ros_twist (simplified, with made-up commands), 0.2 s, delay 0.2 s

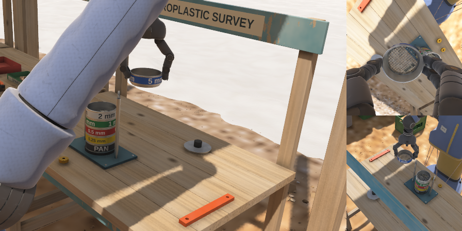R 718 7 313, 0 0 -100, -65 76 0, 96, tips 0 -64 176, 15 54 178, -15 55 178. Base. Camera -196 -837 652, 74 57 -36, 64 -76 9

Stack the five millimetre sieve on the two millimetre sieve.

twist: {linear: {x: -0.074, y: 0.180, z: -0.011}, angular: {x: 0.00, y: 0.00, z: 0.00}}
gripper: {position: 0.081}
thumb: {thumb_x: 0.000, thumb_y: 0.000, thumb_z: 0.000}
index: {index_x: 0.000, index_y: 0.000, index_z: 0.000}
middle: {middle_x: 0.000, middle_y: 0.000, middle_z: 0.000}
cmd_vel: {linear: {x: 0.000, y: 0.000}, angular: {z: 0.00}}
